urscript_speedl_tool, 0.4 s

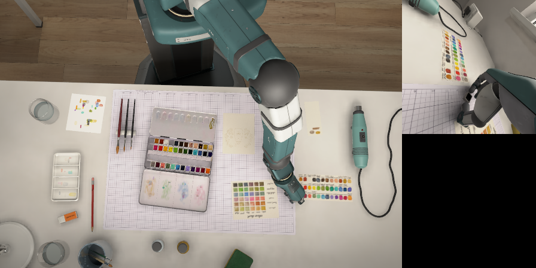R 284 1270 46, -11 99 -10, 70 0 -72, 16, tips 17 24 107, 17 67 108, 6 43 71. Camera 2021, 0 98 19, 100 0 0

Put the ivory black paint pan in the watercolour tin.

speedl(in_tool([0.000, 0.001, -0.003, 0.00, 0.03, 0.02]), a=5)
rq_move(215)
set_thumb([0.002, 0.005, -0.001])
set_index([0.001, -0.003, -0.002])
set_middle([0.000, 0.000, 0.003])
